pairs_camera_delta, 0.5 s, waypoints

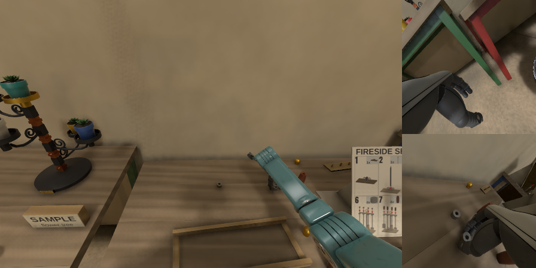R 326 228 721, 0 86 51, 94 -18 30, 22, tips 15 27 124, 21 62 126, 4 67 125. L -389 748 145, 0 86 51, 27 49 -83, 49, tips 15 -15 124, 21 -79 126, 4 -79 125. Base. Head -15 31. Camera 1199, 0 -86 -51

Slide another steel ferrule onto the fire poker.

R: grip=-4 thumb thumb_x=+0 thumb_y=+0 thumb_z=+0 index index_x=+0 index_y=-2 index_z=-1 middle middle_x=+0 middle_y=-8 middle_z=+0 | L: thumb thumb_x=+0 thumb_y=+1 thumb_z=+0 index index_x=+0 index_y=+0 index_z=+0 middle middle_x=+0 middle_y=+0 middle_z=+0 | base forward=+0 left=+0 turn_left=+0.0 | head pan=+0.1 tilt=+0.0
